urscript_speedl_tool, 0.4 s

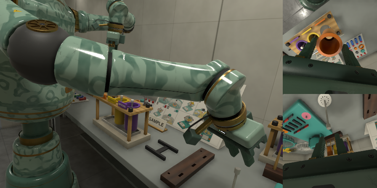R 250 230 357, 52 82 23, -41 0 91, 28. L -126 68 810, -8 99 11, 3 -10 99, 69. Base. Camera 395, 2 26 96, 100 -7 0

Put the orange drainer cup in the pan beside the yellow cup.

speedl(in_tool([0.000, 0.000, 0.000, 0.00, 0.00, 0.00]), a=5) # right
rq_move(191) # right
speedl(in_tool([-0.006, -0.027, 0.089, -0.02, 0.00, 0.02]), a=5) # left
rq_move(109) # left
set_base([0.000, 0.000, 0.000])
